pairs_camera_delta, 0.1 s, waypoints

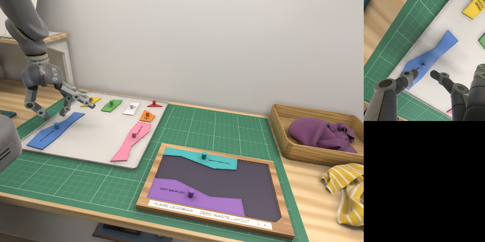R -451 -31 790, -3 85 52, 87 -23 43, 28, tips 0 -27 176, 30 123 159, 0 25 178, -30 125 157. Camera 485, 8 -86 -50

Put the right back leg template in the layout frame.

position x=-1 y=+9 z=+5 rotation rx=+0.2 ry=-0.1 rz=+0.2 grip=+1 thumb thumb_x=+0 thumb_y=+0 thumb_z=+0 index index_x=+0 index_y=+2 index_z=-2 middle middle_x=+0 middle_y=-1 middle_z=+0 ring ring_x=+0 ring_y=+0 ring_z=+0
